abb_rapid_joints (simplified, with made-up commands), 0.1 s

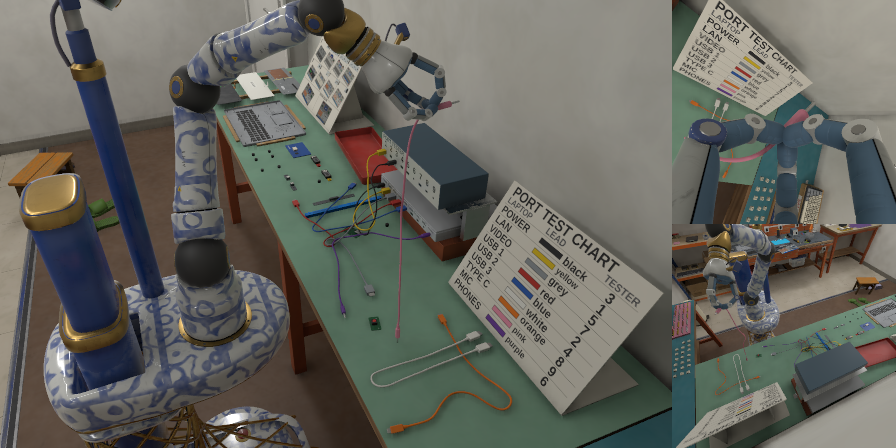R joints -77 30 -132 85 43 68 37, 491 -139 1339, 69 -32 -65, -7 -92 38, 0, tips 0 -7 134, 6 4 130, -7 7 134. Torso joints 473. Base. Camera 26 -916 1722, 27 77 -57, 94 -35 -3
MoveAbsJ [-77.4,30.4,-132.0,84.7,43.3,68.4,37.2], v10, fine, tool0;
g_MoveTo 0.0;
Set_thumb [0.0,-7.2,133.5];
Set_index [5.5,3.8,130.4];
Set_middle [-6.5,7.2,134.2];
Set_torso [473.2];
Set_base [0.0,0.0,0.0];

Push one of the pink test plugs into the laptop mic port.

g_MoveTo 5.1;
Set_thumb [0.0,7.9,121.4];
Set_index [-8.5,-5.1,117.3];
Set_middle [12.5,-6.7,115.2];
Set_base [0.1,0.0,0.0];
